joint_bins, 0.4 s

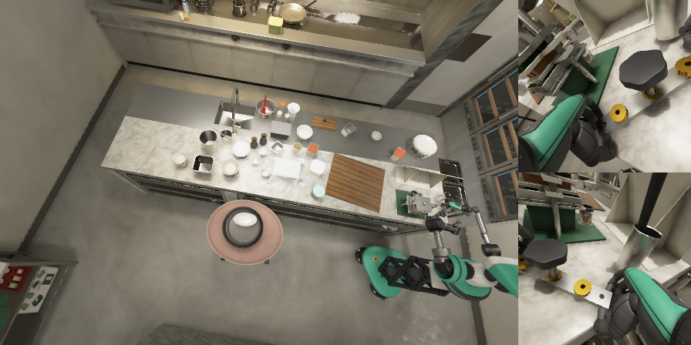R joints 46 22 -30 55 74 -71 -33, 573 -148 -3, -25 26 -93, 72 69 0, 16, tips 17 25 106, 17 67 107, 6 44 66, -10 40 59, -21 40 53. L joints 89 9 -116 96 58 -91 139, 425 6 -1, 0 0 -100, -73 -69 0, 15, tips 17 -26 107, 17 -68 108, 6 -43 67, -10 -40 60, -21 -40 54. Torso joints 375. Base. Camera -174 1575 1925, 37 2 -93, 18 -98 5

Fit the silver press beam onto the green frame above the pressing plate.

128 133 129 143 127 122 139 2 129 133 125 129 123 125 128 129 126 128 129 127 128 129 126 134 132 134 136 133 121 127 0 128 128 128 128 128 128 128 128 125 127 127 126 128 127 126 128 128 128 128
